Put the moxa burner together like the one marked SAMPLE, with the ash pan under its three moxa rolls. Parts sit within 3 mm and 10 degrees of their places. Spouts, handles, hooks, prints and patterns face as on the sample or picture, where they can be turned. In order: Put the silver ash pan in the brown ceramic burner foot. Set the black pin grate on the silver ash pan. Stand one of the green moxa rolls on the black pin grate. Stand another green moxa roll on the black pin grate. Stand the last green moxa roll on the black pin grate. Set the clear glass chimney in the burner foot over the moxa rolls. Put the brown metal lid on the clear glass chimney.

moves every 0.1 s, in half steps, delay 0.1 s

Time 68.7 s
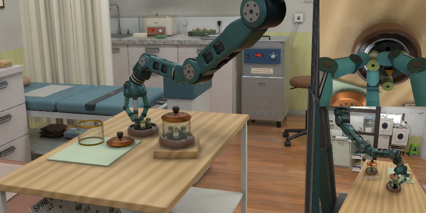C514 R473625733501600500587499451015t500485652i514508652m486508652e530568674

hold
R502500499t500498500i501501500m499501500
Rt500498500i501501500m498501500
hold
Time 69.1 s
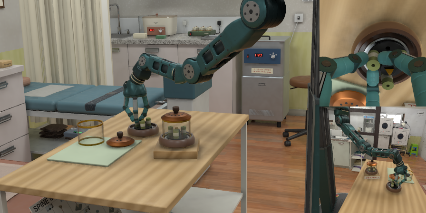C514 R473625733501600500587499451019t500483652i515509652m484509652e531568674

hold
R500498500t500498500
R500488500i501501500
R500474500t500496500i503502500m498501500
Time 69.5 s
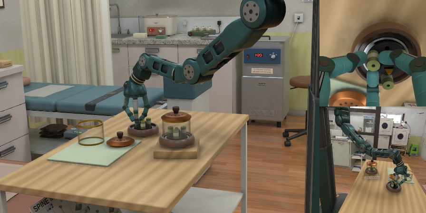C514 R473624733501600500587499451022t500481652i516509652m483510652e531568674

R497452499501498502500t500492500i508504500m493504500
R493432495501496502500t500487500i512507500m489507500
R475426482502494504500t500484500i515509500m485508500
R456430467503492505500t500482500i516509500m484509500
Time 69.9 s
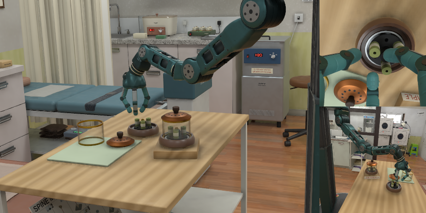C514 R469611731498600501588502453052t500465652i530517652m470517652e529567674

R435448453504490507500t500482500i516509500m484509500
R420466442505488509500t500482500i516509500m484509500
R413486437506486511500t500483500i516509500m484509500
R410496436504486512500t500484500i516509500m484509500
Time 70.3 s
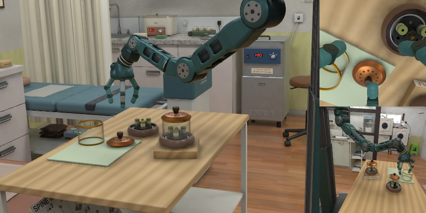C514 R455605721493600504591508460092t500445652i546527652m454527653e523566669

R411504438504488512500t500489500
R412508440503488510500
R421514444502490508500
R435516453502492508500
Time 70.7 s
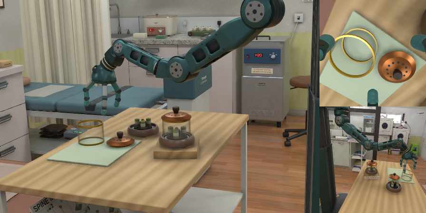C514 R438606709486599505594515468115t500434653i557533652m443533652e516563663

R454516468
R472514481
R489508492
hold
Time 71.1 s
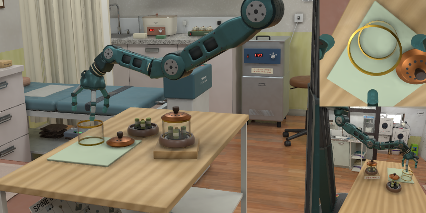C514 R431609704484599505594517470115t500434653i557533652m443533652e512561661

hold
R497510499
R495524498
R495544498
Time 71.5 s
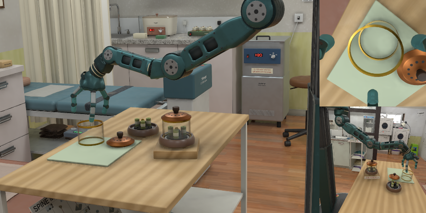C514 R430612704484598505594517470115t500434653i557533652m443533652e512561661

R497556499
R500550500
R502534499t500505500i497498500m503499500
R501518502t500507500i495497500m504497500
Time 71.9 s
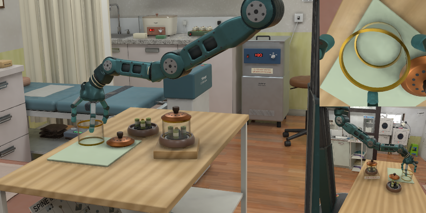C514 R430621703484599505594517470112t500437653i556532652m444532652e512560661

R500512500
Rt500502500i495497500m505497500
Ri495497500m505497500
Rt500501500i495497500
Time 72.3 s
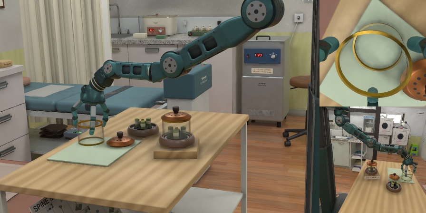C514 R430622704484598505594517470100t500440653i550529652m450529652e512560661

Rt500502500i495497500m505497500
Rt500503500i500500501m501500500
Rt500504500
hold
Rt500501500i497498500m503498500
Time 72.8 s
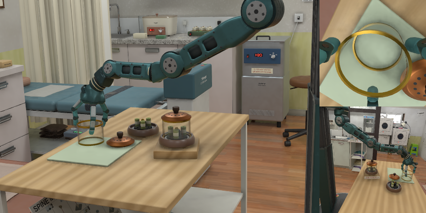C514 R430622704484598505594517470095t500444653i548528653m452528652e512560661

Rt500504500i491495499m510494500
Rt500509500i485492499m515491499
Rt500511499i485491498m516491498
hold
R500498500m515491499
R500488500
R503474501
R505448502501498502500
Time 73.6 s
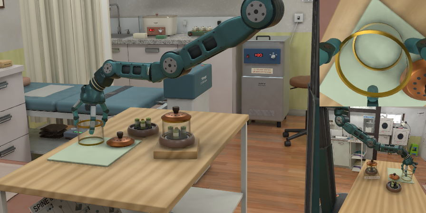C514 R430620704484598505594517470095t500445652i548528652m452528652e512560661

R512428505501496502500
R529420517501492502500
R552430527499490503500
R578448541499488503500
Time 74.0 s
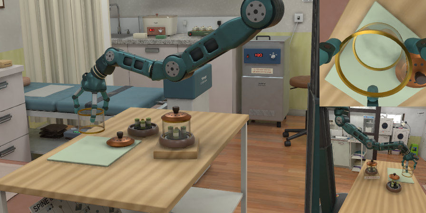C514 R434607706482598506595519474095t500445652i548528652m452528653e516565662

R590466548499486503500
R599482552501486502500
R600490554502486504500
R600500554500486504500
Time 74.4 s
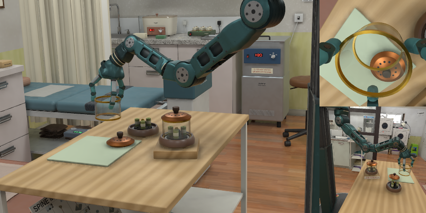C514 R455601717479598504596522484095t500445652i548528652m452528653e528572668

R599506552499486503500
R596512549499488503500
R585514546501490502500
R565520534500494500500
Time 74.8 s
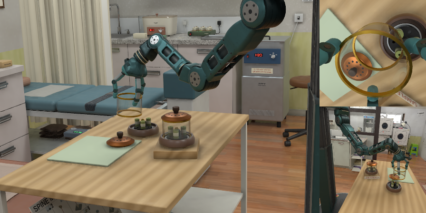C514 R474603727476597502597524493094t500445652i548528652m452528653e540575674

R541526522500496500500
R518538509
R506544503
R500542500
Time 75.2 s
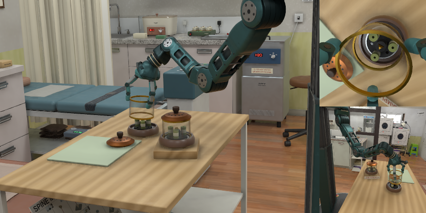C514 R479609730476597502597525494094t500445652i548528652m452528653e543577674

R500530500
R499516498
hold
hold
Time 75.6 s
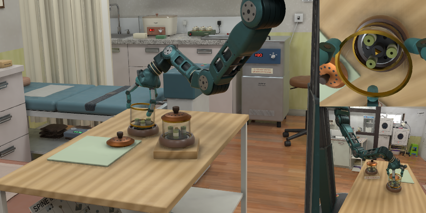C514 R479614730476597502597524494094t500445652i548528652m452528653e544578673

hold
R502504499499500498500
R502508499
R504508500
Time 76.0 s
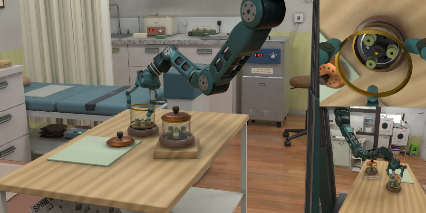C514 R480616730477597501597523494094t500445652i548528652m452528653e544578673

R506506499
R504508500499502498500
R497510499499500494500
R493512499499500489500
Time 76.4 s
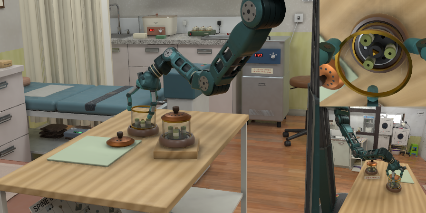C514 R480617730478598501597522494094t500445652i548528652m452528653e544578673

R491510500499500489500
R494504501
R497500499501500497500
hold
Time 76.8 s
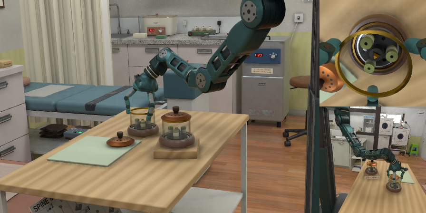C514 R479619730483599501598517494094t500445652i548528652m452528653e541576674

hold
Rt500507500i488494500m511493499
R500500500t500502500i496498500m504498500
Rt500499500i501500500m499500500
Rt500499500i501501500m499501500
Rt500498500i501501500m499501500
Rt500498500i502501500m498501500
Rt500494500i505503500m495503500
hold
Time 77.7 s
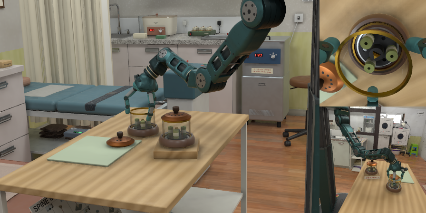C514 R479619730483599501598517494106t500439652i553531653m447530653e541576674

Ri503502500
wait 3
R500498500
R500488500
R500476500t500506500i498499500m502499500
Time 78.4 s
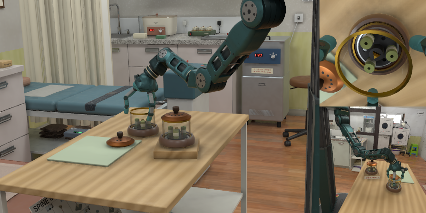C514 R479618730483599501598517494110t500437652i555532653m445532653e541576674

R500456500t500511500i493496500m507496500
R499444498500498500500t500513500i490494500m510494500
R492444488499488498500t500508500i490494500m510494500
R485456476500478496500t500504500i490494500m510494500
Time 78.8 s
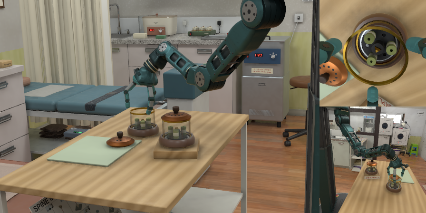C514 R479609729483599501598517495091t500448652i547527653m453527652e540574675

R477474465499470494500t500502500i490494500m510494500
R472490456499464494500t500506500i490494500m510494500
R471500452500462496500t500511500i489494500m510494500
R474504455502462495500t500512500i489494500m511494500
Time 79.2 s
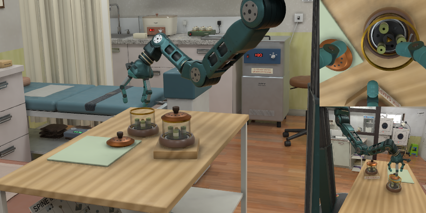C514 R473605721488599497597513520065t500456652i534520653m466520653e535571675

R475510457502462495500t500512500i489494500m511494500
R476510458502462495500t500512500i491495500m509495500
R477512460502462495500t500511500i495497500m505497500
R477514460502462495500t500505500i497498500m503498500
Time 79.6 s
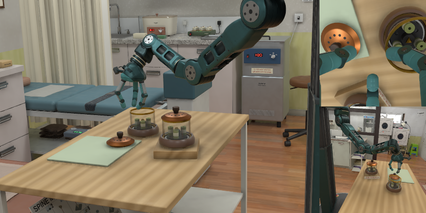C514 R469607712493600496589508546038t500471653i523513653m477513653e530568674

R477516460502462495500i498499499m502499499
R474516459504462495500t500504499i493496498m507496498
R474518459504464495500t500502500i499500500m501500500
R474522455504464495500t500503499i496498499m503498499
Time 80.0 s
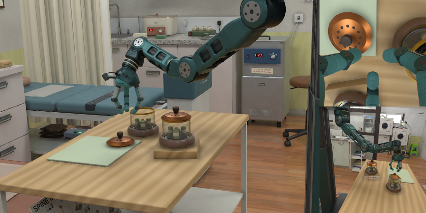C514 R464610705497600497575504566030t500475652i519511652m481511652e525565671

R474526455504464495500t500500501i503502501m497502501
R475530457503468496500m498501501
R481526467502478499500
R489520479502488499500
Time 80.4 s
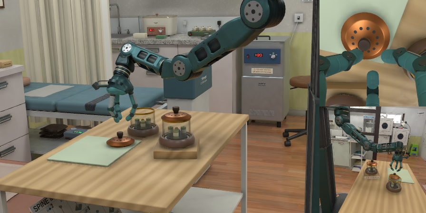C514 R459616695500600500557500582032t500475653i521512652m479512653e520563668

R495510491
R498504496500500500500
R500500500
hold
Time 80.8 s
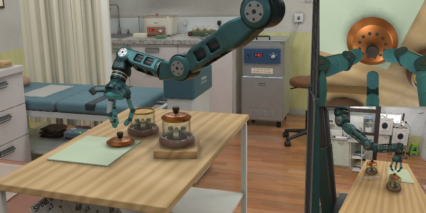C514 R458617694500600500555500583033t500475653i522512653m479512653e519564667

R500500500
R500508500
R500518500
R500532500
R500542500
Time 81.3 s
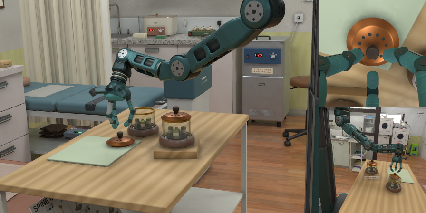C514 R458621694500600500555500583033t500475653i522512653m479512653e519564667

R502540499
R500528500t500504500i497499500m503498500
R500514500t500506500i496497500m505497500
R500508500t500506500i495497500
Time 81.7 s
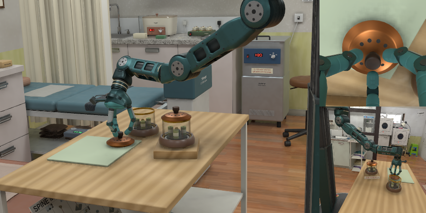C514 R458627694500600500555500583027t500479653i520511653m481511653e519563667

Rt500506500i495497500m505497500
Rt500506500i495497500m505497500
Rt500502499i499499499m502499499
Rt500507496i492495495m508495495
